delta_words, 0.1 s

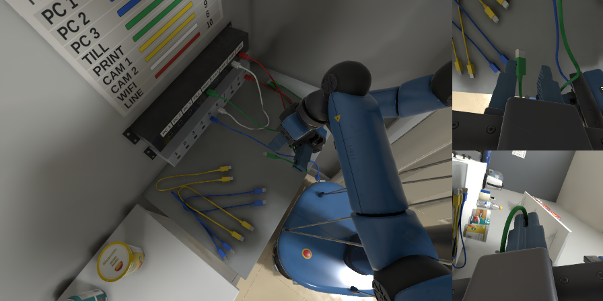R 133 542 201, -39 -16 -91, 52 -85 -7, 4. L 78 500 252, -41 91 -2, 72 33 61, 28. Base. Camera 1464, -11 90 43, 99 13 0

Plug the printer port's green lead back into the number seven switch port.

R near 1 tipnear 2 cw 1 tipleft 1 close 4 L right 1 away 1 tipnear 2 cw 1 tipleft 1 B500500500
